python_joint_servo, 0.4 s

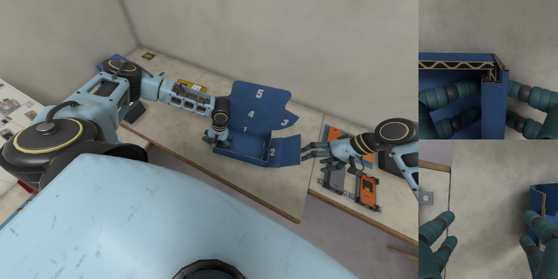R joints 44 52 -48 95 84 -93 -67, 447 -237 94, -17 30 -94, -14 94 32, 83, tips 19 -49 131, 19 50 131, -19 50 131, -19 -50 131. L joints 69 42 -101 107 74 -72 -11, 373 135 -2, -11 -3 -99, -19 98 -1, 19, tips 19 18 109, 19 -18 109, -19 -17 109, -19 18 109. Torso joints 721. Base. Head 29 63. Camera 106 29 602, 40 22 -89, 48 -88 0
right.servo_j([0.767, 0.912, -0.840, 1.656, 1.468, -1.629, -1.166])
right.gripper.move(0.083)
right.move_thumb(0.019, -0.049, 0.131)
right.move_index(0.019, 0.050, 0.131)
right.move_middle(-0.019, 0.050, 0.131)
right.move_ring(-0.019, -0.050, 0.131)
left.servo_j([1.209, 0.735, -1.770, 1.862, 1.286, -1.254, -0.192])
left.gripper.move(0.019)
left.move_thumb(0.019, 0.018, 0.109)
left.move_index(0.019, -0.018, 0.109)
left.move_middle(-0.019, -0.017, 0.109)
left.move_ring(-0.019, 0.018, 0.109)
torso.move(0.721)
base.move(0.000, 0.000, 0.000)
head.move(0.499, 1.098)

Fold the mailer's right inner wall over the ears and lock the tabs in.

right.servo_j([0.656, 0.849, -0.824, 1.589, 1.533, -1.490, -1.230])
right.gripper.move(0.066)
right.move_thumb(0.019, -0.040, 0.131)
right.move_index(0.019, 0.038, 0.130)
right.move_middle(-0.019, 0.038, 0.131)
right.move_ring(-0.019, -0.039, 0.131)
left.servo_j([1.198, 0.719, -1.774, 1.831, 1.301, -1.251, -0.211])
left.gripper.move(0.020)
left.move_thumb(0.019, 0.017, 0.109)
left.move_index(0.019, -0.017, 0.109)
left.move_middle(-0.019, -0.035, 0.120)
